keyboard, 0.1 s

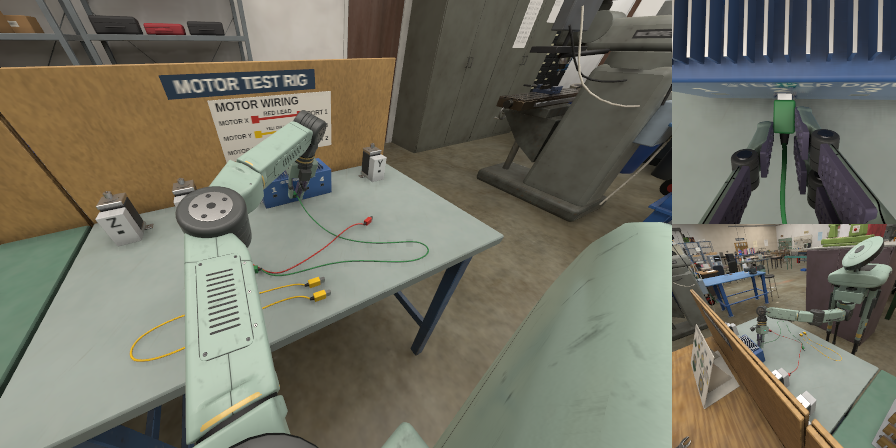R -141 400 680, -29 93 23, 87 16 46, 17. Base. Camera 1341, 0 62 79, 100 0 0

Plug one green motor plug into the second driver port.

> w1 i1 l2 x17
